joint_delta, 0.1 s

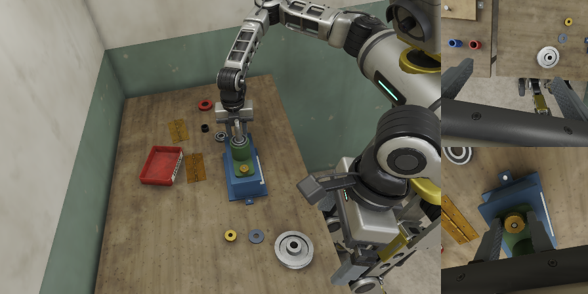R joints 102 54 -114 108 -87 73 158, 424 -236 891, 1 3 -100, -97 26 0, 35. L joints -12 119 40 109 -60 88 -159, 387 310 1168, 27 -7 -96, -26 -97 0, 110. Torso joints 391. Base. Camera 543 540 1648, -5 -70 -71, -97 21 -14

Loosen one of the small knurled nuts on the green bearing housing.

R498503502499502498532465 B500500500
